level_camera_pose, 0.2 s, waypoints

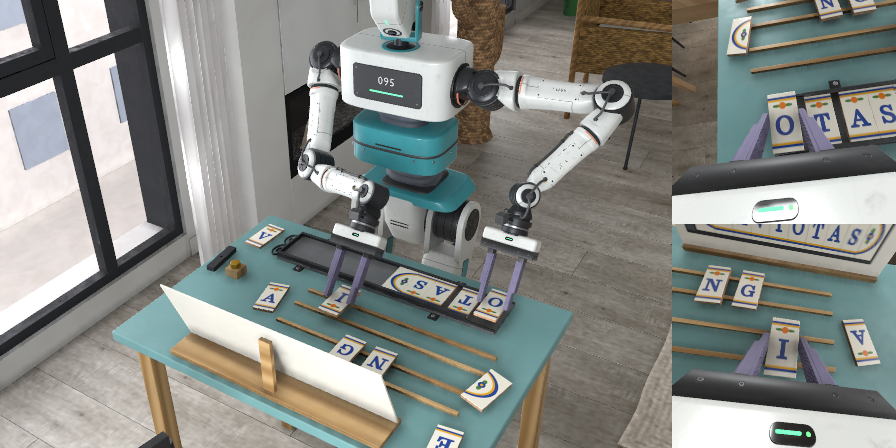R -33 1120 1484, -35 77 -54, -84 0 55, 54. L 332 1117 1442, -29 85 -44, -84 0 55, 54. Base. Camera 1168, -2 52 85, 100 4 0
R492780621465577446416500555054 L583779611471585456416500555054 B500500500

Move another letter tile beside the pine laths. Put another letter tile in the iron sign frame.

R492783621465577446416500554045 L583782611471585455416500554045
